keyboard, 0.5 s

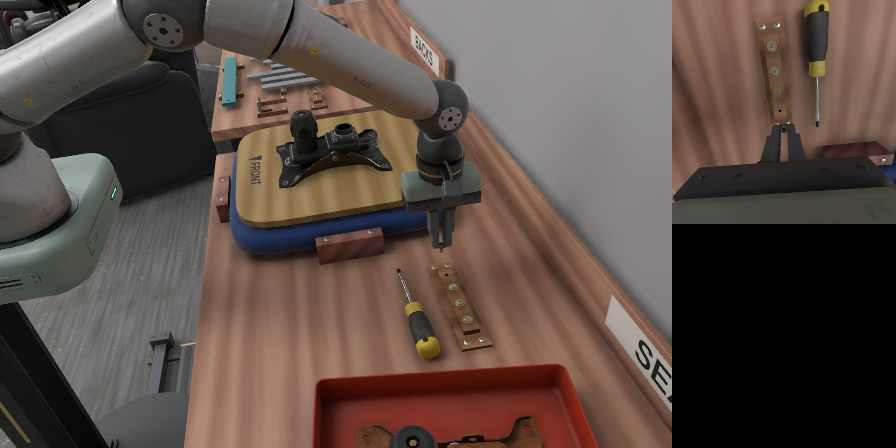R 108 539 688, 1 100 0, -99 1 -11, 9. Base. Camera 624, -7 58 81, 99 11 0

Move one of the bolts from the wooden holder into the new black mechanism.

> a79 r34 w66 q3 x9
